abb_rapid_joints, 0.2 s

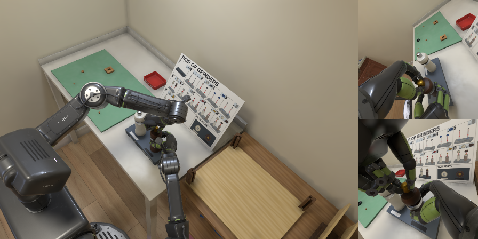R joints 51 20 -52 100 -129 52 -109, 519 94 109, -12 81 -57, 99 15 0, 41, tips 16 18 124, 24 74 126, 6 74 125, -10 43 56, -22 42 51. L joints 116 1 -118 61 111 -115 156, 517 99 184, 1 1 -100, 30 -95 0, 12, tips 14 -33 124, 23 -62 125, 6 -58 124, -10 -43 56, -22 -42 51. Torso joints 322. Base. Camera 82 -447 1113, 46 44 -78, 75 -65 7
T_ROB_R: MoveAbsJ [51.4,19.9,-51.7,99.6,-129.2,51.7,-108.7], vmax, fine, tool0;
T_ROB_R: g_MoveTo 41.1;
T_ROB_R: Set_thumb [15.8,17.7,124.2];
T_ROB_R: Set_index [23.8,73.8,125.6];
T_ROB_R: Set_middle [6.3,73.7,124.5];
T_ROB_R: Set_ring [-10.2,42.7,55.7];
T_ROB_R: Set_little [-21.8,41.5,51.2];
T_ROB_L: MoveAbsJ [116.1,1.0,-118.3,60.5,111.0,-115.5,155.7], vmax, fine, tool0;
T_ROB_L: g_MoveTo 11.8;
T_ROB_L: Set_thumb [14.3,-32.7,124.0];
T_ROB_L: Set_index [23.2,-61.6,125.2];
T_ROB_L: Set_middle [5.7,-57.5,124.4];
T_ROB_L: Set_ring [-10.0,-43.2,55.7];
T_ROB_L: Set_little [-22.0,-41.8,51.2];
Set_torso [322.4];
Set_base [0.0,0.0,0.0];

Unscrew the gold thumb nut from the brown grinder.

T_ROB_R: MoveAbsJ [51.4,20.0,-51.7,99.7,-129.2,51.6,-108.7], vmax, fine, tool0;
T_ROB_R: g_MoveTo 26.6;
T_ROB_R: Set_thumb [15.8,48.9,115.3];
T_ROB_R: Set_index [22.0,58.5,122.3];
T_ROB_R: Set_middle [5.8,55.8,117.6];
T_ROB_R: Set_ring [-10.5,42.2,56.1];
T_ROB_R: Set_little [-21.1,40.6,52.1];
T_ROB_L: MoveAbsJ [116.2,0.9,-118.2,60.5,110.8,-115.5,155.3], vmax, fine, tool0;
T_ROB_L: g_MoveTo 0.2;
T_ROB_L: Set_thumb [15.3,-35.7,123.0];
T_ROB_L: Set_index [23.2,-59.6,124.2];
T_ROB_L: Set_middle [5.7,-56.5,124.4];
T_ROB_L: Set_ring [-10.2,-43.4,55.5];
T_ROB_L: Set_little [-21.6,-41.8,51.2];
Set_base [-0.1,0.2,0.0];
